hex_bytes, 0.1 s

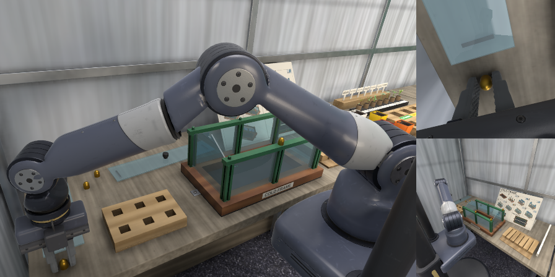R -259 490 383, 0 100 0, 85 0 52, 21. Base. Camera 504, 3 46 89, 100 -6 0

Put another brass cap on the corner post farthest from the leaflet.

800800800800800800FFF800800800
